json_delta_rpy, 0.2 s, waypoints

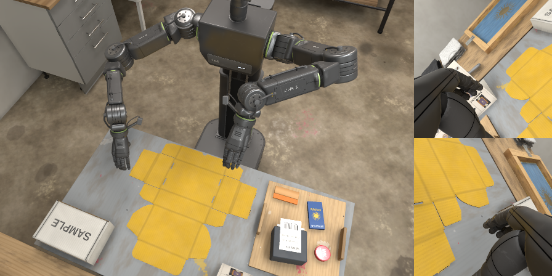R 606 -252 1006, -10 -11 -99, 90 42 -14, 81, tips 13 -10 103, 18 89 104, 3 90 105, -11 90 102, -24 88 86. L 560 159 1232, -2 2 -100, -100 7 3, 81, tips 13 10 103, 18 -89 104, 3 -90 105, -11 -90 102, -24 -88 86. Base. Camera 1042 275 2109, -49 -20 -85, -37 93 -1

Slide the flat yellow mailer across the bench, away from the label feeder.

{"right": {"position": {"x": 0.7, "y": 1.0, "z": -20.3}, "rotation": {"roll": 0.0, "pitch": -0.1, "yaw": 0.0}, "thumb": {"thumb_x": -0.2, "thumb_y": 0.1, "thumb_z": 0.0}, "ring": {"ring_x": 0.0, "ring_y": -0.1, "ring_z": 0.0}, "little": {"little_x": 0.0, "little_y": -0.1, "little_z": 0.0}}, "left": {"position": {"x": 9.8, "y": 19.5, "z": -63.6}, "rotation": {"roll": 0.6, "pitch": 1.0, "yaw": -4.6}}, "base": {"forward": 0.0, "left": 0.3, "turn_left": 0.0}}
